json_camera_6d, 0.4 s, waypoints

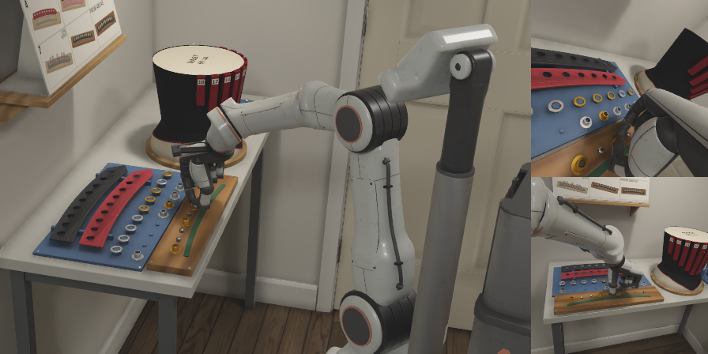R -161 64 1945, -6 89 45, -41 -43 80, 0, tips 24 51 155, 26 80 157, 9 64 89, -14 61 80, -31 59 72. Base. Camera 955, 6 -89 -45
{"arm": {"position": [-0.161, 0.064, 1.945], "rotation": [-0.908, 0.137, -0.396, -0.414, -0.428, 0.803], "gripper": 0.000, "thumb": [0.024, 0.051, 0.155], "index": [0.026, 0.080, 0.157], "middle": [0.009, 0.064, 0.089], "ring": [-0.014, 0.061, 0.080], "little": [-0.031, 0.059, 0.072]}, "base": [0.000, 0.000, 0.000]}

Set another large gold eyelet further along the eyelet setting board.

{"arm": {"position": [-0.161, 0.062, 1.944], "rotation": [-0.908, 0.137, -0.396, -0.414, -0.428, 0.803], "gripper": 0.002, "thumb": [0.024, 0.049, 0.155], "index": [0.026, 0.082, 0.157], "middle": [0.009, 0.064, 0.090], "ring": [-0.014, 0.062, 0.079], "little": [-0.031, 0.059, 0.072]}, "base": [0.000, 0.001, 0.000]}
